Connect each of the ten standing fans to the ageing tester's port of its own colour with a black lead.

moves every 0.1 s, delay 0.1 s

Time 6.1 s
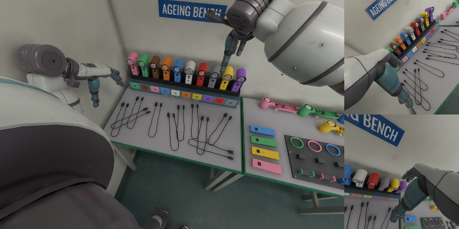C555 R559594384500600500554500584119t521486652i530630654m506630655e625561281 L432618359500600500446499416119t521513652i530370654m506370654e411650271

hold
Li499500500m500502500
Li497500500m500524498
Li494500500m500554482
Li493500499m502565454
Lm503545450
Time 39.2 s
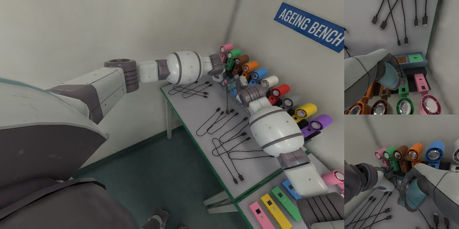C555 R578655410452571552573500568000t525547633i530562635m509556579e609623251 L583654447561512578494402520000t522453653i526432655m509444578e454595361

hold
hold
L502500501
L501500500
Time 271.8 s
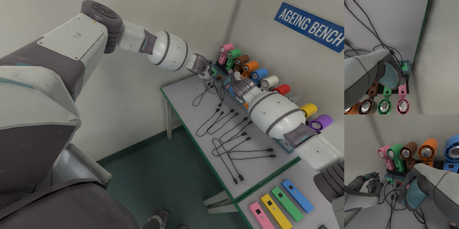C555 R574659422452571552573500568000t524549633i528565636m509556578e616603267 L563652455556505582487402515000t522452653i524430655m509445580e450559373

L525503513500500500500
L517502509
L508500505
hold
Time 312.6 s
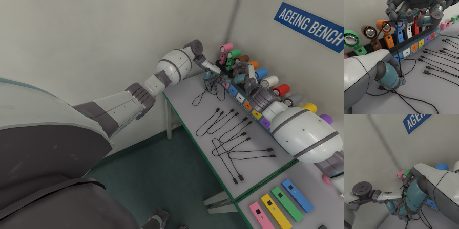C555 R575628401437547562561480577032t524522637i524595639m509554593e638596241 L560665416503595469400501494000t521452652i524429654m509444579e464615347

R516522481484497490500e521459501 L497492494512513503500
Re509479503 L498497498
hold
hold
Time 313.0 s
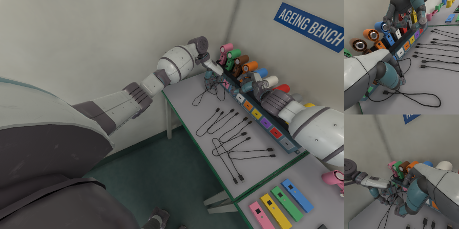C555 R581637393442563551557487581032t523522637i524595639m509554593e643586241 L559663414496598483400498509000t521452652i524429654m509444579e462615347

R500499500500500499500
hold
hold
hold
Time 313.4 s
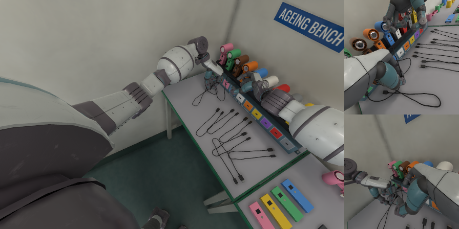C555 R581637394442564551557487581032t523522637i524595639m509554593e643586241 L559663414496598482400498509000t521452652i524429654m509444579e463615347

L500500500
hold
hold
hold
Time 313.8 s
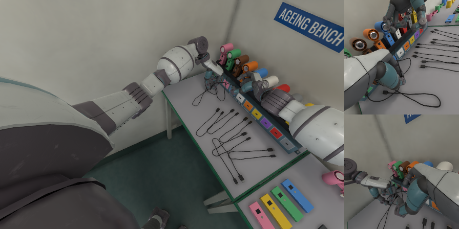C555 R581637394442564551557487581032t523522637i524595639m509554593e643586241 L559663414496598482400498509000t521452652i524429654m509444579e463615347

R508514491491499494500 L498493495510511502500
R515527483483498488500 L495487490520521505500
R518528481481498486500e511445519 L493482487525527506500
R514526482483498488500e505456520 L492485486525527507500
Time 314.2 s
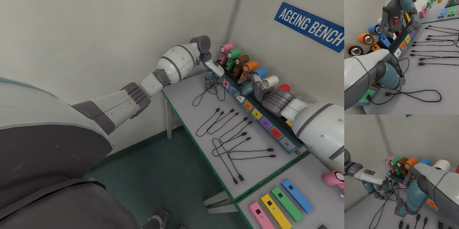C556 R585644389449575541555493583032t523522637i524595639m509554593e646573245 L558659413491600502404491526000t521452652i524429654m509444579e457615347

R510518488487498491500 L492487486524527506500
R507511493491499494500 L493486488524527506500
R504505497495499496500 L492486489524527506500
R501502499 L493487489525527506500
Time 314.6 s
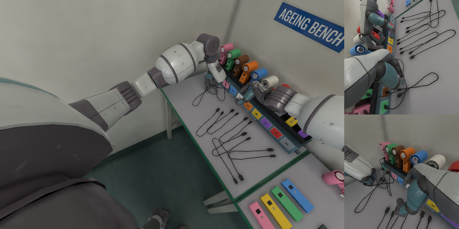C556 R589651384457586527553500585032t523522637i524595639m509554593e647564250 L555653409490591540422468553000t521452652i524429654m509444579e448614349

L492488489525527506500
L492489489524527506500
L492489491524527506500
L492491492524526506500
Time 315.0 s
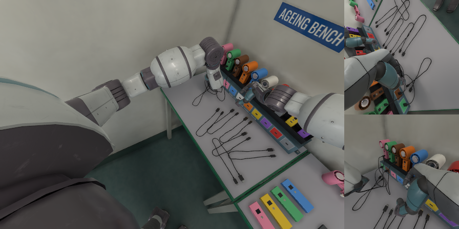C555 R589652384458587526553500585032t523522637i524595639m509554593e647564250 L552647406505571570448442563000t521452652i524429654m509444579e436611350

L492493493524526506500
L492493494524527506500
L494494496525527506500
L495497497525527506500
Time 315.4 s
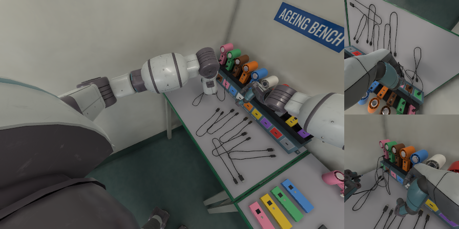C555 R589652384458587526553500585032t523522637i524595639m509554593e647564250 L550643404530545584477418552000t521452652i524429654m509444579e423606350

L499503501525527506500
L505509505523525505500
L517523513516518503500
L527536520509509502500
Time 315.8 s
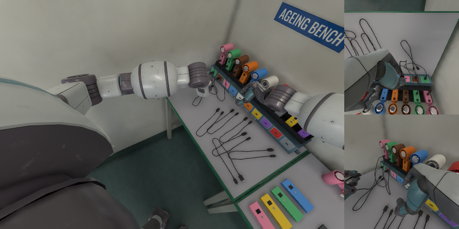C555 R589651384458587526553500585032t523522637i524595639m509554593e647564250 L552643405557520579499403526000t521452652i524429654m509444579e416604349

L534544524503503501500
L535545525501501500500
L533542526
L531539525e543517496
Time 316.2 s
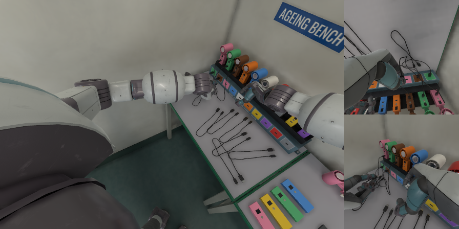C556 R589652384458587526553500585032t523522637i524595639m509554593e646564250 L565660414562517577501402520000t521452652i524429654m509444579e431611348

L529531522
L527524518
L521514514
L515508510
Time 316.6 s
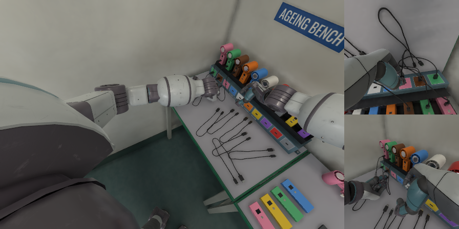C555 R589651384458587526553500585032t523522637i524595639m509554593e647564250 L577672423562516577501402520000t521452652i524429654m509444579e445614348

L508503505
hold
hold
hold
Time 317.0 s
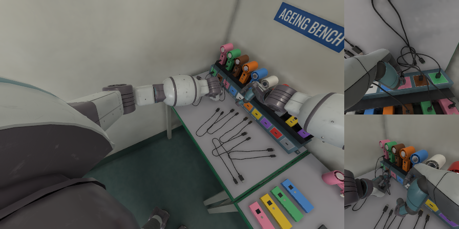C555 R589651384458587526553500585032t523522637i524595639m509554593e647564250 L580673425562517577501402521000t521452652i524429654m509444579e448614348

hold
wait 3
L500500501
hold
hold
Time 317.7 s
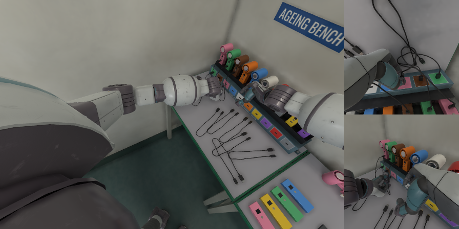C555 R589651384458587526553500585032t523522637i524595639m509554593e647564250 L580673425561517577501402521000t521452652i524429654m509444579e448614348

hold
L501499501499499500500
L502499503
L504499504498498499500
L504500503
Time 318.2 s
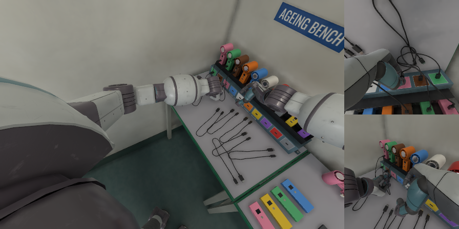C555 R589651384458587526553500585032t523522637i524595639m509554593e647564250 L580673426561518577500402522000t521452652i524429654m509444579e450614348

L504500502498499500500
L503500502
L503500502
L503500502
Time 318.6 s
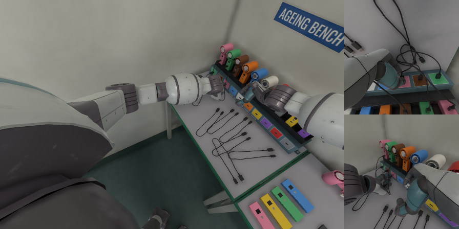C555 R589651384458587526553500585032t523522637i524595639m509554593e647564250 L582673427560519578500403524000t521452652i524429654m509444579e452614349

L503500502
L503500501
L503500501
L504499502
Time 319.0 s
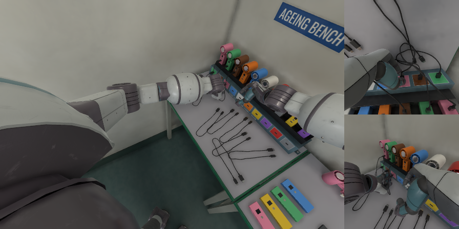C555 R589651384458587526553500585032t523522637i524595639m509554593e647564250 L583673428560519578500403524000t521452652i524429654m509444579e453613349

L504499502
L504500502
L504500502
hold
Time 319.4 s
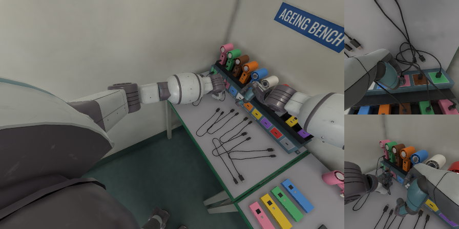C555 R589651384458587526553500585032t523522637i524595639m509554593e647564250 L583673428560520578500403524000t521452652i524429654m509444579e453613349

hold
hold
L503500502503500501500t503478492i504522492
L504501502504500501500t503474489i505525489
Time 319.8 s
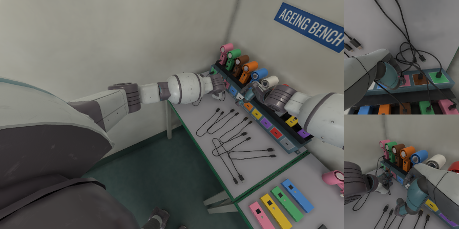C555 R589651384458587526553500585032t523522637i524595639m509554593e647564250 L583673428559519578500403524000t521452652i524429654m509444579e454614349

L504501502499500499500i505526489
L504499503494499496500
L504500503498500499500
L504501502505501502500
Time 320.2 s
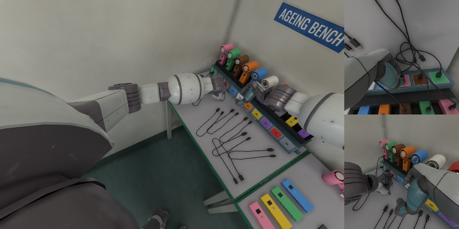C555 R589651384458587526553500585032t523522637i524595639m509554593e647564250 L583673428559520578498404526000t521451652i524429654m509444579e454613349

L505501502502501500500
L505500503495499497500
L504500504498500499500
L505501503505501503500
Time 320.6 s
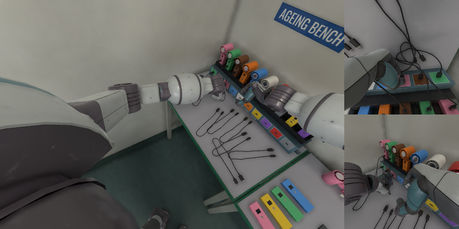C555 R589651384458587526553500585032t523522637i524595639m509554593e647564250 L584674428559520578499403525000t522451652i524429654m509444579e454613349

L505501502502501501500
L505500503495499497500
L504500504498500498500
L505501503506501502500
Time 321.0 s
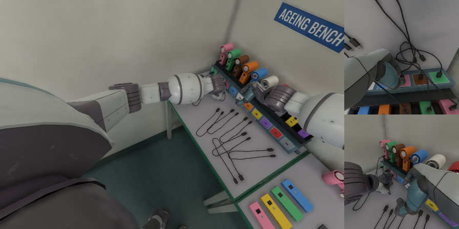C555 R589651384458587526553500585032t523522637i524595639m509554593e647564250 L584674428559520578498404527000t522451652i524429654m509444579e454613349

L505501502505501502500
L505500502499500499500
hold
L504500503498500499500
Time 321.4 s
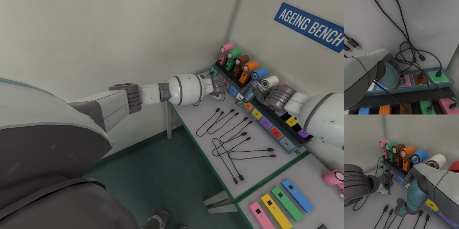C555 R589651384458587526553500585032t523522637i524595639m509554593e647564250 L584674428559518578500403523000t522451652i524429654m509444579e454614349

hold
hold
L505501503503501502500t504470487i506530486
L505501503505501503500t504467485i506533484
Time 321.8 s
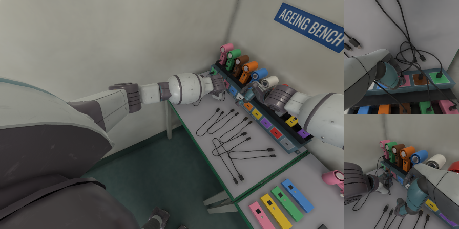C555 R589651384458587526553500585032t523522637i524595639m509554593e647564250 L584674428559519578499403524000t522451652i524429654m509444579e455613349

L505501503499500499500t504466484i507533483
L505500503492499495500
L505501504497500498500
L506502503506501503500
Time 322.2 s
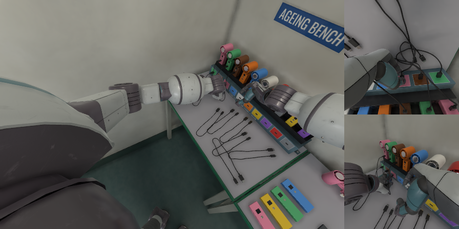C555 R589651384458587526553500585032t523522637i524595639m509554593e647564250 L584674428559520578498404527000t522451652i524430654m509444579e454613350

L506501503502500501500
L506500503494499497500
L506500504498500499500
L506502504506501503500
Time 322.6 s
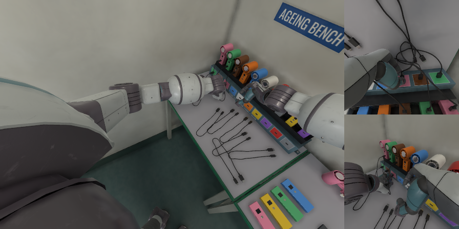C555 R589651384458587526553500585032t523522637i524595639m509554593e647564250 L584674428559520578498404527000t522451652i524430654m509444579e455613350

L506501503502501501500
L507500504493500497500
L507500504498500499500
L507502504506501503500
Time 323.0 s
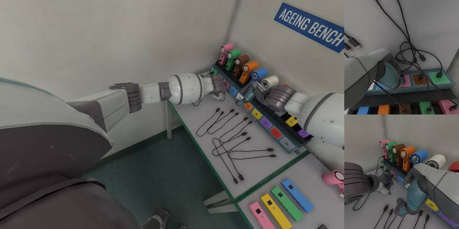C555 R589651384458587526553500585032t523522637i524595639m509554593e647564251 L584674429559521578498404527000t522451652i524429654m509444579e455613350

L507502504502501501500
L507500504494500497500
L507500504498500499500
L507501504506501503500
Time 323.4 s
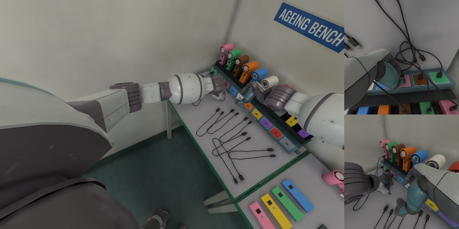C555 R589651384458587526553500585032t523522637i524595639m509554593e647564251 L584674429559520578498404527000t522451652i524429654m509444579e455613350

L508501504502500501500
L508500504494499496500
L507500505498500499500
L505502503506502503500
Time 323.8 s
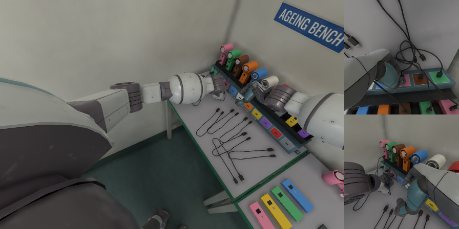C555 R589651384458587526553500585032t523522637i524595639m509554593e647564250 L585674429559520578497404527000t522451652i524429654m509444579e456613350

L506501503502501501500
L506500503493499497500
L506500504498500499500
L506502503506501503500
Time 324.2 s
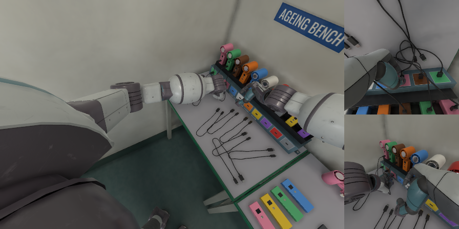C555 R589651384458587526553500585032t523522637i524595639m509554593e647564250 L585674429559521578498404527000t522450652i524429654m509444579e456612350

L506502503502501501500
L506500504494499497500
L506501504498500499500
L506502504506501503500
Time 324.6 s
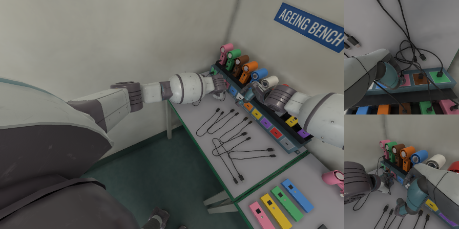C555 R589651384458587526553500585032t523522637i524595639m509554593e647564251 L585674429559521578498404527000t522450652i524429654m509444579e456612350

L507501504502501501500
L507500504494500496500
L507501504498500499500
L507502504507501503500
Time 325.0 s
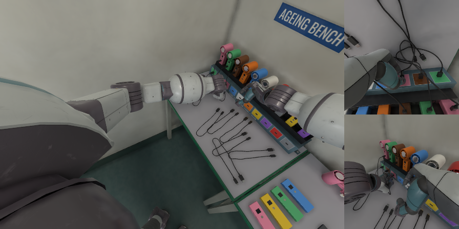C555 R589651384458587526553500585032t523522637i524595639m509554593e647564251 L585674429559520578498404527000t522450652i524429654m509444579e456612350

L507502504505501503500
L507501504498500499500
hold
hold
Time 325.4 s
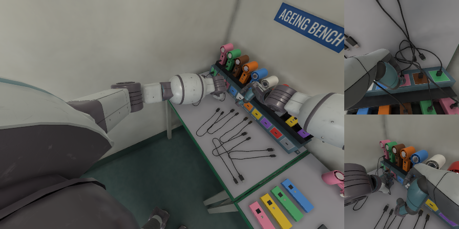C555 R589651384458587526553500585032t523522637i524595639m509554593e647564251 L585674429559519579500403523000t522451652i524429654m509444579e456612350

hold
hold
L505500503
L503500502
L501500501
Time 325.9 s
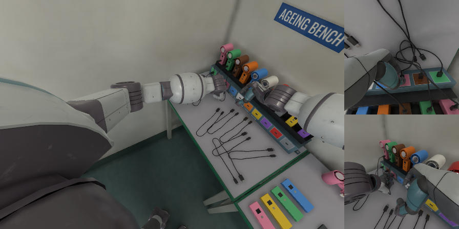C555 R589651384458587526553500585032t523522637i524595639m509554593e647564250 L585674429559519578500403524000t522451652i524429654m509444579e456612350

L499500500
L499501499
L498501499
hold
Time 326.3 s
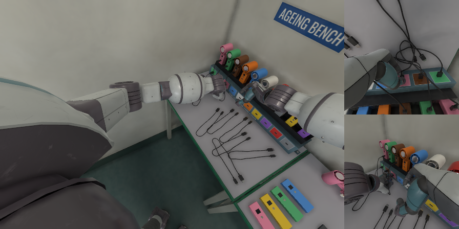C555 R589652384458587526553500585032t523522637i524595639m509554593e647564250 L584674428559519578500403524000t522451652i524429654m509444579e455612350

L498500499499500500500
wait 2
L499501499500500500500t504469486i506531485
L500501499t503478491i504522491
Lt501492498i501508498
